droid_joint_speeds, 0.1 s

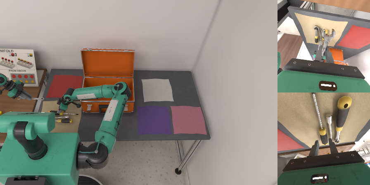R joints 96 18 -112 101 -81 38 -13, 535 91 64, 1 53 -85, -100 0 -1, 34. L joints 91 67 -86 109 119 -72 128, 533 258 202, -2 -58 -82, 100 -2 -1, 13. Torso joints 640. Base. Camera -331 -364 1329, 64 -8 -77, -3 -100 8

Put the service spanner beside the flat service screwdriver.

[0.29, 0.11, 0.04, 0.21, 0.19, 0.39, -0.18, 0.69, 0.00, -0.01, 0.00, 0.00, 0.00, 0.00, 0.00, 1.00, 0.001, 0.000, 0.000, 0.00]
